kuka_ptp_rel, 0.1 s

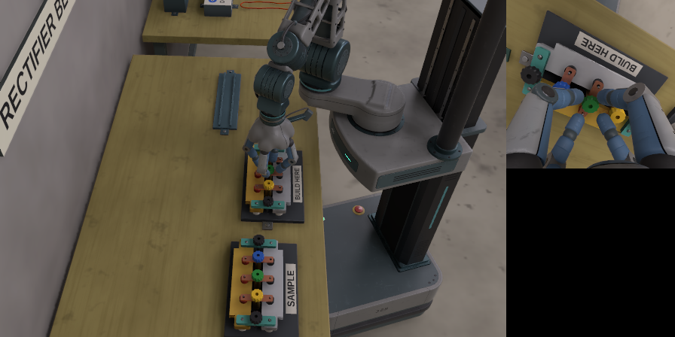R joints 34 -77 -1 133 0 47 -10, 396 90 84, 1 0 -100, 60 80 0, 33, tips 0 -26 158, 26 0 157, 0 26 158, -26 0 157. Torso joints 588. Base. Camera 718 978 1122, -20 -64 -75, -96 29 1

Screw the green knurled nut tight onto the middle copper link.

PTP_REL {A1 0.56, A2 -0.27, A3 0.07, A4 -0.07, A5 -0.36, A6 -0.23, A7 -12.59}
GRIP(33.5)
